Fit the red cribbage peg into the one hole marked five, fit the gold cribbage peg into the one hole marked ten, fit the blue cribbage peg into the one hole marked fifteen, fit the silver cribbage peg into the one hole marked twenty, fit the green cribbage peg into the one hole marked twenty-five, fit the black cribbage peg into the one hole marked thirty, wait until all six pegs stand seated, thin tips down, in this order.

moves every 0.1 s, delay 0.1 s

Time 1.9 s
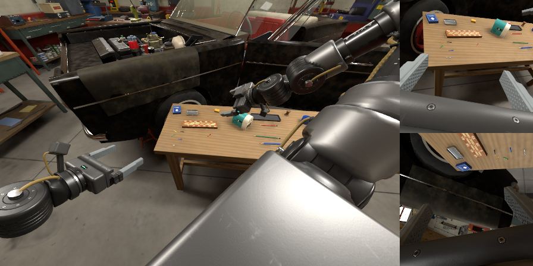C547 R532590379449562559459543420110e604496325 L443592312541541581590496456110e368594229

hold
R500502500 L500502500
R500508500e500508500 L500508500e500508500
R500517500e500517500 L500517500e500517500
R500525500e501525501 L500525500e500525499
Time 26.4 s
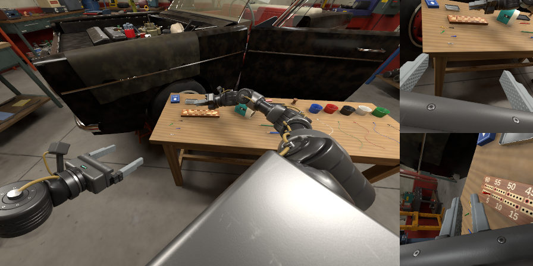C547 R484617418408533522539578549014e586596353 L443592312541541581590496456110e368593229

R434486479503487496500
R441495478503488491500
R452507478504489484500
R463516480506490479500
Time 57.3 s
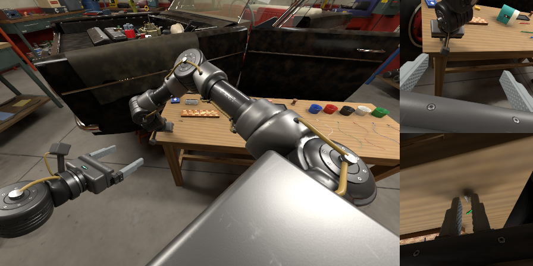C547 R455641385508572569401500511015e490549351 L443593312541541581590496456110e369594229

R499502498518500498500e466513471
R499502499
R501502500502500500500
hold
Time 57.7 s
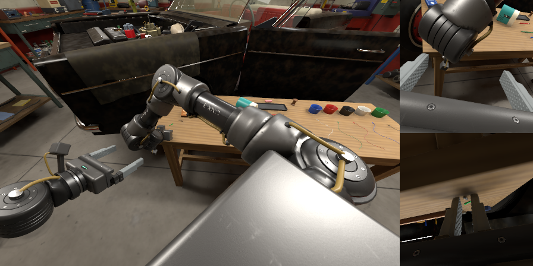C547 R455642385508560579401500510015e482552344 L443593312541541581590496456110e369594229

hold
hold
R501501500500501499485
hold
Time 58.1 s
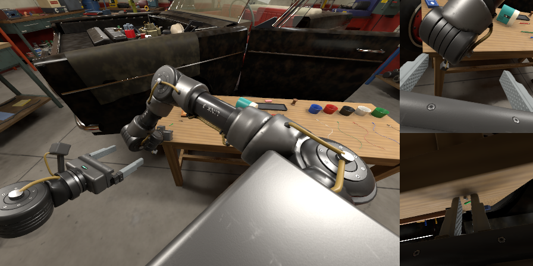C547 R455642385508560580401500510015e481553344 L443593312541541581590496456110e369594229

hold
R501501500
hold
hold
hold
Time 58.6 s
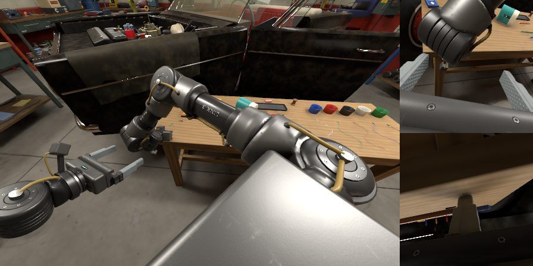C547 R455642384509559580401500511000e481553343 L443593312541541581590496456110e369594229

hold
R500500500500500500500
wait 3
R500500500500500500515
hold
hold
R500500500
hold
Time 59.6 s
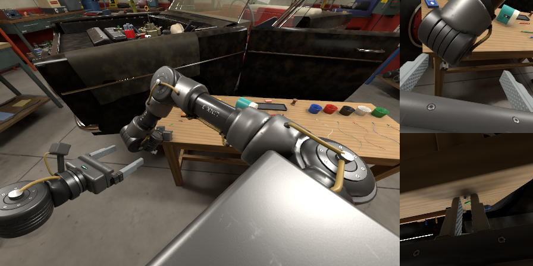C547 R455642384509560580401500511015e481553343 L443593312541541581590496456110e368594229

hold
hold
R502499505497499500500
R503499508494499501500
R503500508495499501500
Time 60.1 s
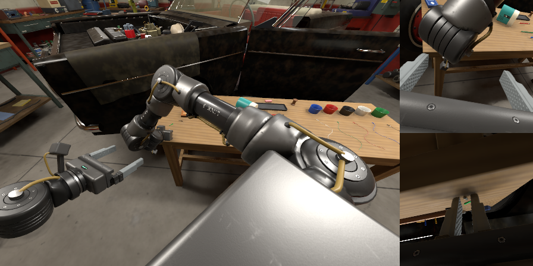C547 R455642386508563577400500510015e483551346 L443593312541541581590496456110e369594229

R501503503497499500500
hold
hold
hold
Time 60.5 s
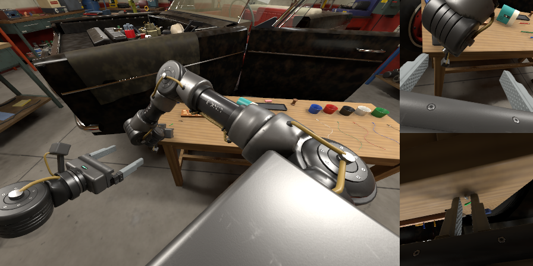C547 R455642387507564577400501509015e485551347 L443593312541541581590496456110e368594229

hold
R500501500500500500485
hold
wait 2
R501501500
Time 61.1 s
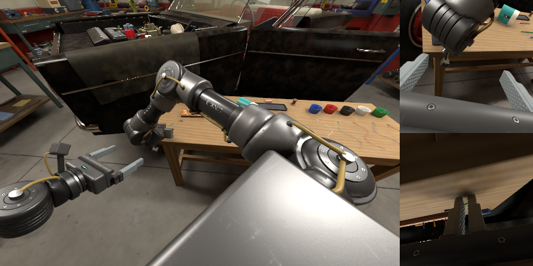C547 R455642387507564577400500509003e485551347 L443593312541541581590496456110e369594229

hold
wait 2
R506491503499503506500
R513482508498508513500
R526476518496516526500
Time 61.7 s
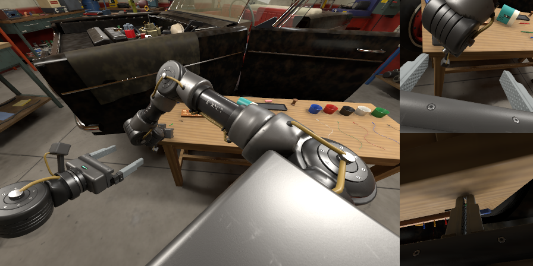C547 R457640387506565576401496511003e489547350 L443593312541541581590496456110e369594229

R538479524493524538500
R547483529491530545500
R548487530488533547500
R547490530486534547500e611506532
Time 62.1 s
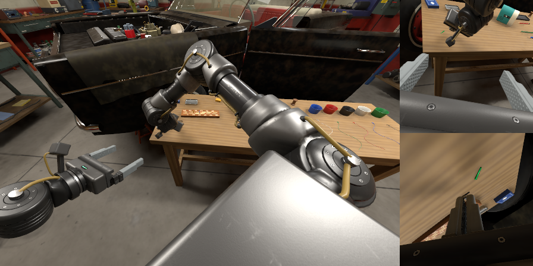C547 R473632398494573568429449549003e520540365 L443593312541541581590496456110e368594229

R546492529485535546500
R547494529483537544500
R546495529481536542500
R544496528479537541500
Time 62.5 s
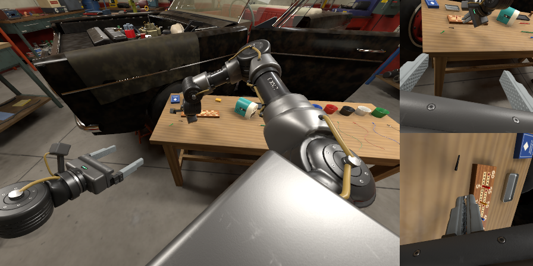C547 R488630407481579559488439578003e560546370 L443593312541541581590496456110e368595229

R543497528478537540500e576516483
R541501527476537538500e562514481
R538504525477534534500
R528510519482525525500
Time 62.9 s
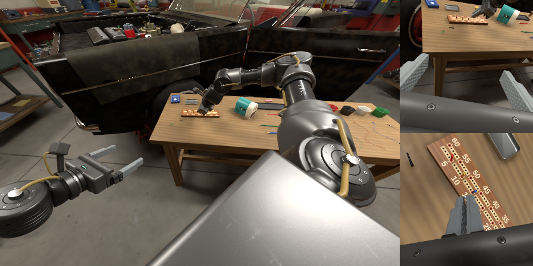C547 R506629419464581547559481579003e585551364 L443592312541541581590496456110e368594229

R518516512488516515500
R507513505494507507500
hold
R500500500
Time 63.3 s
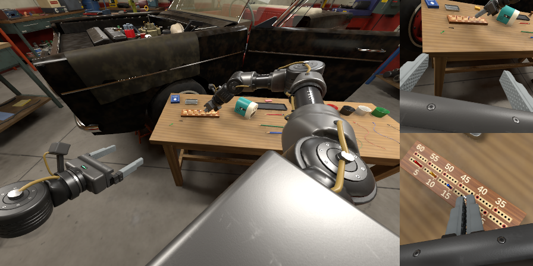C547 R511634422459580543571498570003e589555362 L443592312541541581590496456110e368594229

hold
hold
R500501500500500500500
R500503499
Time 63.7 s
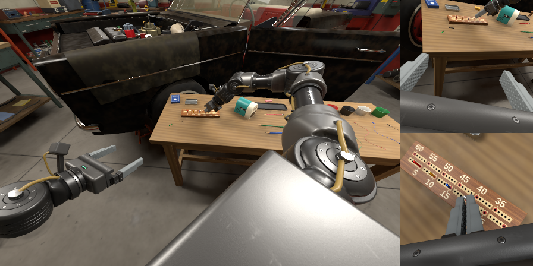C547 R511634422459580543571498570003e589555362 L443592312541541581590496456110e368594229

R500504499
R500504500
R500504500
R500505500
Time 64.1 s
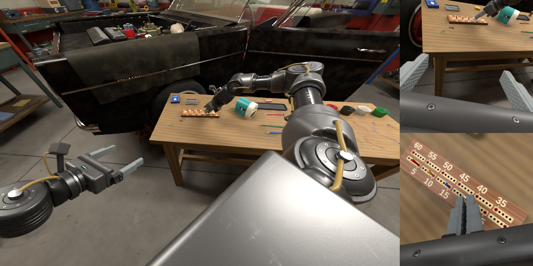C547 R511635422459580543571498571003e589556362 L443592312541541581590496456110e368594229

R500505500
R501505500
R500504500
R500503500
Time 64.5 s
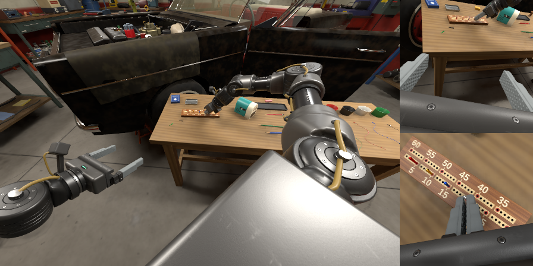C547 R511637422459580543571498570003e588556362 L443592312541541581590496456110e368594229

R500503500
hold
R500502500
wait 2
R500500500
hold
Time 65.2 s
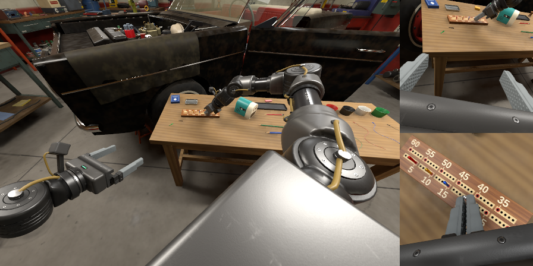C547 R511637422459580543571498570003e588557362 L443592312541541581590496456110e368594229

hold
hold
R500500500500500500514
R500500500500500500511
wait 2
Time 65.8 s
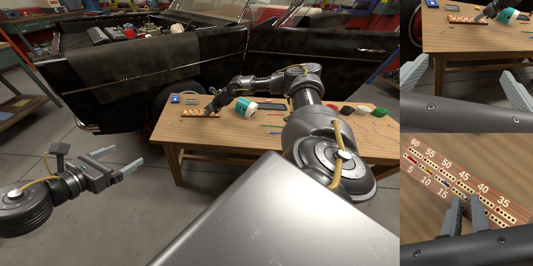C547 R511637422459580543571498570014e588557362 L443592312541541581590496456110e368594229

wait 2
R499491498502494498500
R497484497503486494500
R493481496507472489500
R488485496510459485500
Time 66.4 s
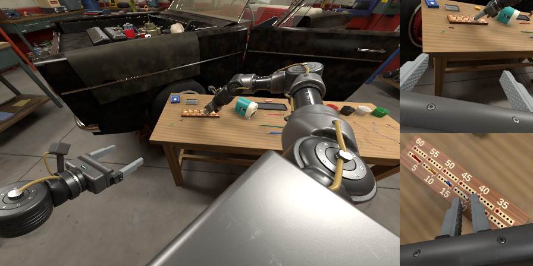C547 R510634422458581541562493578014e588554362 L443592312541541581590496456110e368594229

R484490497513450484500e483488507
R482493498514447485500e476485509
R481495498516446487500
R480496497517446489500
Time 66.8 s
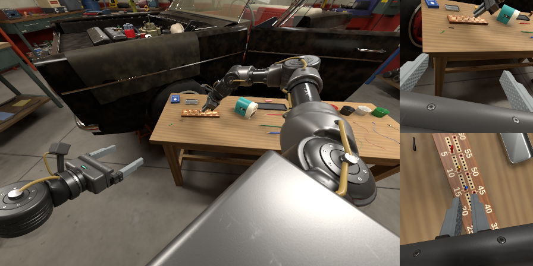C547 R503629420452585524489468594014e581549365 L443592312541541581590496456110e368594229

R479497497517445492500
R478498497517445494500
R477499496518445498500
R476500495519445500500e469501507
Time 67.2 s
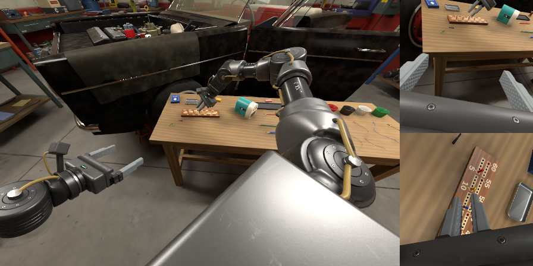C547 R495629419448585506430453553014e569546368 L443592312541541581590496456110e368594229

R476499494520445503500e469503506
R475499494521445506500e469505506
R476500493521447509500e470505504
R476501492521447511500e467508503
